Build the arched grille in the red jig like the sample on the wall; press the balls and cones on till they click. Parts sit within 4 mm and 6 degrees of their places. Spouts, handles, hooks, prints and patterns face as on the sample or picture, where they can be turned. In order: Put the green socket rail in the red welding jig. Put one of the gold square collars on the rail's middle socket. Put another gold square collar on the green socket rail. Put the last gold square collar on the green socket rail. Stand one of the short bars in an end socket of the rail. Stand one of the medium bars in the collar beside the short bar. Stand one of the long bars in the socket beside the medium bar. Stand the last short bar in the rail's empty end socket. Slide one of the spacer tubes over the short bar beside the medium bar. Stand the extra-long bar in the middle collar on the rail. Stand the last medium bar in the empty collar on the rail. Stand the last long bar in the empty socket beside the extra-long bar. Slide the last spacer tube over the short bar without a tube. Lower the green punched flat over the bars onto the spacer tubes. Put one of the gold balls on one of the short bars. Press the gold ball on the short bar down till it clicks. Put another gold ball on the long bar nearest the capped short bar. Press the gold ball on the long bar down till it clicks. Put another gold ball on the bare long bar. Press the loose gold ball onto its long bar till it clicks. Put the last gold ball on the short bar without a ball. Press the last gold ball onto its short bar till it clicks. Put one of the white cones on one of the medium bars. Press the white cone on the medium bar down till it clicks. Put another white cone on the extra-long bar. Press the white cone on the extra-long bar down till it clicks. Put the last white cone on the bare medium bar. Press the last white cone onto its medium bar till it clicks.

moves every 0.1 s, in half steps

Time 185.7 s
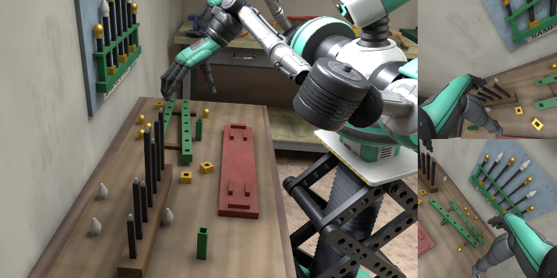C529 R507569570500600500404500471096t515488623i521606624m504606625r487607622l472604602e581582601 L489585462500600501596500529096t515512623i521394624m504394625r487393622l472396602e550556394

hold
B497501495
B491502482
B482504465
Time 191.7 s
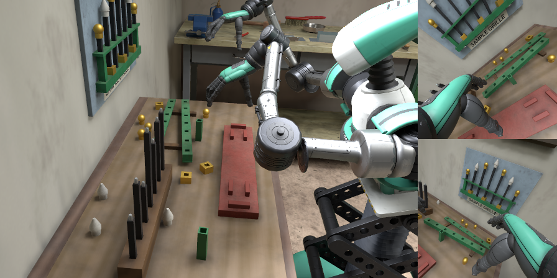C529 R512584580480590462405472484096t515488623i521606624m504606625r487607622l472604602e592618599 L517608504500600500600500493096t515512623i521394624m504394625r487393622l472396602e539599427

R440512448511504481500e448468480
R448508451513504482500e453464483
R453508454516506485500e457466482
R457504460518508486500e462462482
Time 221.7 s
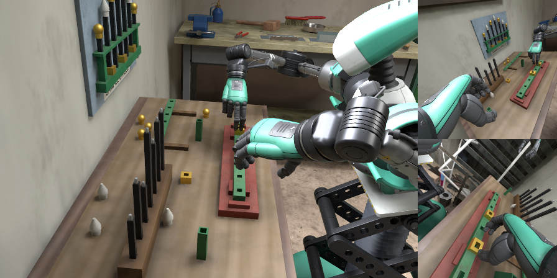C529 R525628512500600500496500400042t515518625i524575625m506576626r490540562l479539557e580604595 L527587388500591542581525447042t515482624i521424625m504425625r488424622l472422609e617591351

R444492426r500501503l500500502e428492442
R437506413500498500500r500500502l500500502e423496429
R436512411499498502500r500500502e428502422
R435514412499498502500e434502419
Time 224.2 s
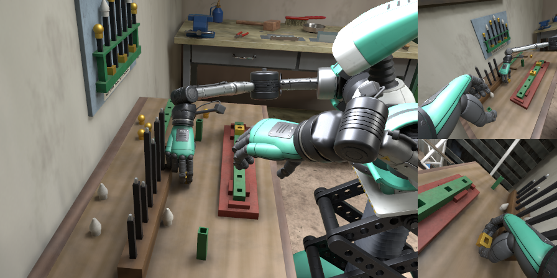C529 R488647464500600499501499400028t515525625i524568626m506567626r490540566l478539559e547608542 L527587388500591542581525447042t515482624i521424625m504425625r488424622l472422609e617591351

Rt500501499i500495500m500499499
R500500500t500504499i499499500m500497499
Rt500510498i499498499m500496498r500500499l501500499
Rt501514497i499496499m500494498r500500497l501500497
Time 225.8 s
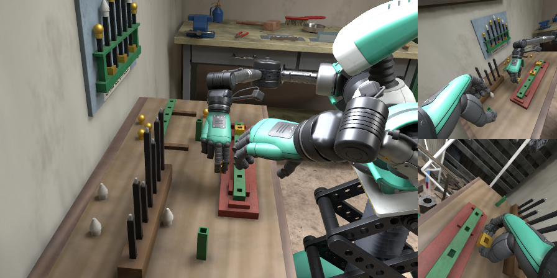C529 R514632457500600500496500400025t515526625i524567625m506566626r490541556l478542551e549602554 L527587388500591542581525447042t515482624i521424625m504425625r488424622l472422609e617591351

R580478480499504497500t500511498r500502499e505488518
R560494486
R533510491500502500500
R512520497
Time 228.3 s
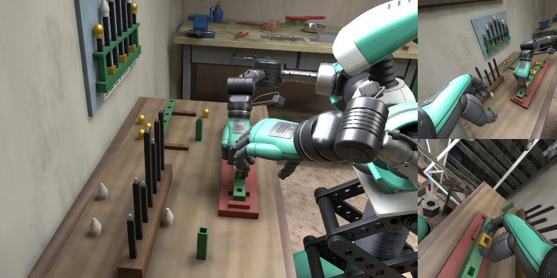C529 R524635454500600501496501400025t515526625i524566625m506566626r490543555l478542551e550602557 L527587388500591542581525447046t515486625i520419627m504430623r488428620l472423609e617591351

Lt500525499i495478499m502530461r502533467l506535481
Lt500523498i495479497m502521455r502529453l506536463
Lm501508471r502513460l505522457
Lt500506498l502506472
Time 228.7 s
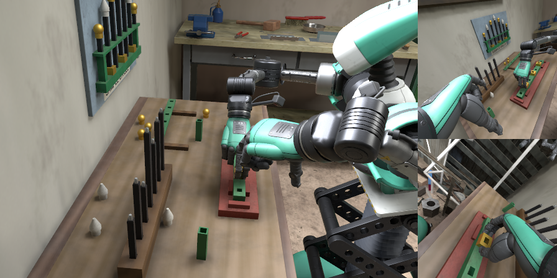C529 R525635454500600501496501400025t515526625i524566625m506566626r490543555l478542551e550602557 L527587388500591542581525447070t515511623i515395624m506456577r490460571l479462568e617591351

Lm500500496
Lm500500498r500500498
Lt500501500r500500498l500500498
hold
hold
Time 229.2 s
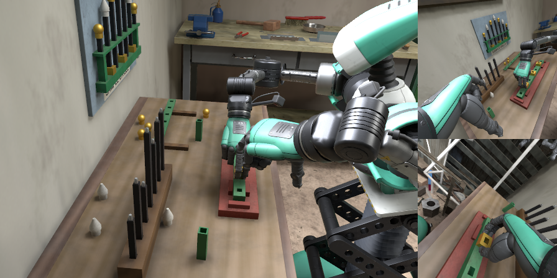C529 R525635454500600501496501400025t515526625i524566625m506566626r490543555l478542551e550602557 L527587388500591542581525447073t515513623i515394624m506456574r490460566l479462562e617591351

Ll500500499
R500502500t500506499i500498500m500497499 L496500500t500490502i500511502l500499498
Rt501500500i500499500m500499500 L489502499498498499500t500488502i500517502
R500504500t500499500i500501500m500501500 L475506497496492498500t500489501i500516501
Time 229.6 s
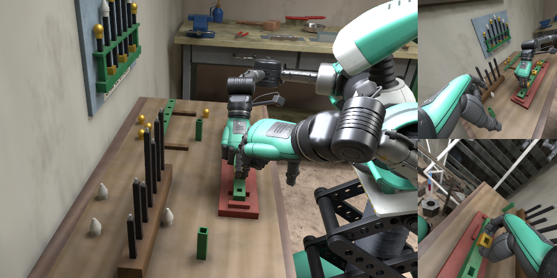C529 R524635454500600500496500400027t515524625i524567626m506566626r490543555l478542551e550602557 L525588388500591542582524447056t515503625i515408626m506456574r490460566l479461560e616591351

Rt500498500i500502500m500502500 L458512496493488497500t500489500i500512500
Rt500498500i500503500m500503500 L441516495491484496500t500491500i500511500
Rt500497500i500503500m500503500 L430520494489482495500t500490500i500512500
R500490500t500494500i500507500m500508500r500498504l500499503 L427522495488480497500t500490500i500512500
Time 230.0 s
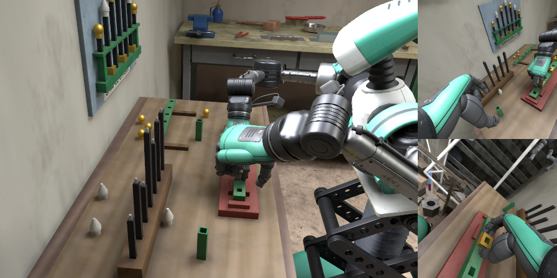C529 R524636454500600501496501400033t515522625i524570626m506570626r490543556l478542551e550602557 L513591386499593536588518455037t515491625i515422626m506456574r490460566l479461560e607593351

R500474500r500499503 L427522495486478496500t500491500i500512500
R501456512499500502500t500497499m500505499r500498507l501498506 L427520495486478496500t500491500i500505500
R505446533m500501499r500499504l500499503 L426520494486480496500t500491500i500506500
R507442561l500500503 L426520494488480497500t500490500i500504500
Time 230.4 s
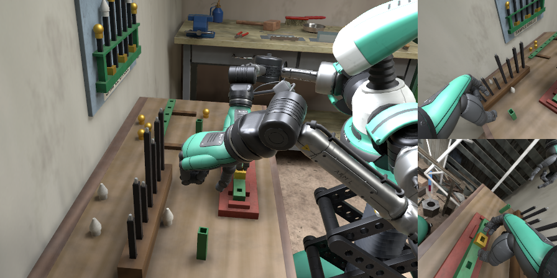C529 R525627458499600500496500400042t515518624i524575626m506576625r490541562l478540556e551599559 L498596385497596527594512467022t515480625i515431626m506456574r490460566l479461560e593597353

R509444586r500500502l500500502e527478565 L426522494486478496500t500497499i500505499
R511448600r500500502 L427522495486478496500t501485496i502517495m500500498r500500498l500500498
R512452607501500498500r500500502 L427522495486480496500t500496500i500501500m500500501r499500500l500499500
R513460610501502498500r500500502l500500501 L427524495486480496500t501491498i501506498m500500499r500500499l500500499
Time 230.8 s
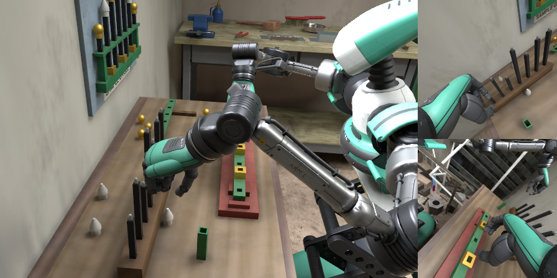C529 R527617479499600500496500400042t515518624i524575626m506576625r490541564l478540558e558597573 L483601383498598518598506480007t516470623i516440624m506456574r490460565l479461559e579600358

R511464609497508496500r500500502 L426526494486480496500t499505501i498492502m500500501r500500501l500500501
R510464611494516495500e567498580 L432530495486480496500t499503501i499495501r500500501
R511466613490524493500e581496582 L438530495487480499500
R513466614488530492500l501499501 L453532496487482499500
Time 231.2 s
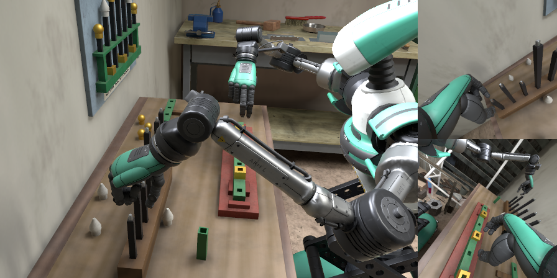C529 R530610501501600494483495402042t515518624i524575626m506576625r490541566l478540559e572597589 L469607382499599510600502493013t515473624i515435625m506456574r490460566l478461560e568600365

R511468613488534492500 L472530498490484498500
R511468613488534492500 L487528499492488498500
R511468613485534493500 L496522500
R512468612485534493500 L499512497
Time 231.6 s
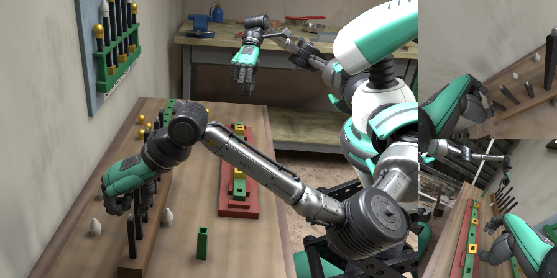C529 R532603524503599483460486410042t515518624i524575626m506576625r490541566l479539560e592597602 L466613382499600505600501500013t515473625i515435625m506456574r490460566l478461560e566601367

R512468612485534493500
R512468612487532494500
R511470613488532492500
R511470613486534491500
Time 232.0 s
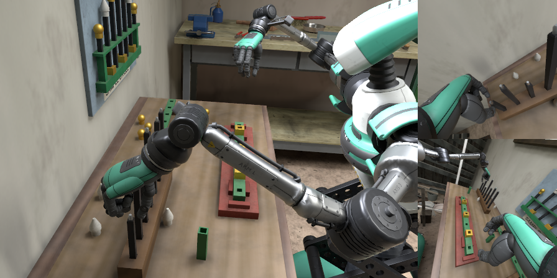C529 R535597546502596473439480423042t515518624i524575626m506576625r490541566l479539560e613596607 L466613382499600505600501500013t515473625i515435625m506456574r490460566l478461560e566601367

R512468612485534493500
R512468612487534494500
R512468612487532494500e549496499
R513470605487532494500e537500497
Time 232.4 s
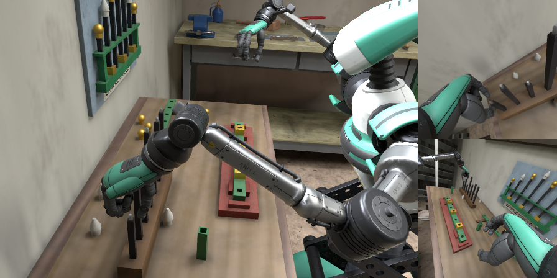C529 R538590568498593463422476442042t515518624i524575626m506576625r490541566l479539560e627594607 L466613382499600505600501500013t515473625i515435625m506456574r490460566l478461560e566601367

R512474594487528494500
R509480575492522494500
R505486551495516497500
R503492528
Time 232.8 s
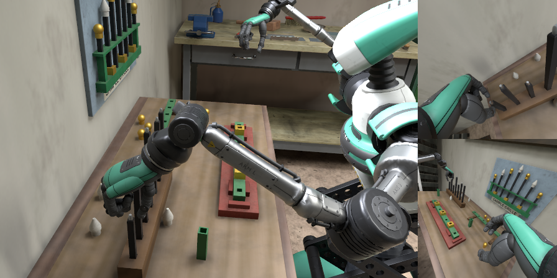C529 R539586582495590458414474456042t515518624i524575626m506576625r490541566l479539560e631594606 L466613382499600505600501500013t515473625i515435625m506456574r490460566l478461560e566601367

hold
R500500500501500498500
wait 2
R500498500
hold
